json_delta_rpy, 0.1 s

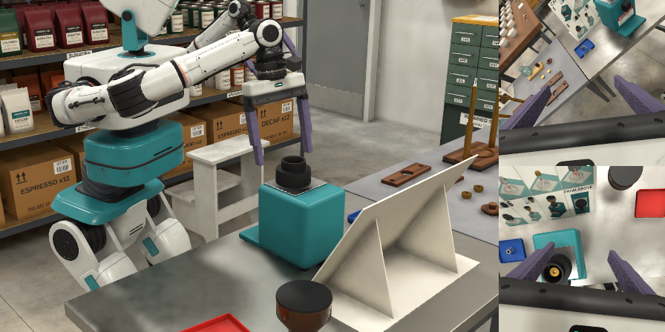R 581 -138 288, 19 -3 -98, -57 -82 -8, 108. L 274 434 344, 72 -31 -62, -62 -67 -39, 128. Base. Camera 1128 -1237 729, -47 81 -36, 87 50 -1

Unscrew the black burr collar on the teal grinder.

{"right": {"position": {"x": -5.6, "y": 22.4, "z": -2.9}, "rotation": {"roll": 0.7, "pitch": 2.7, "yaw": -3.2}}}
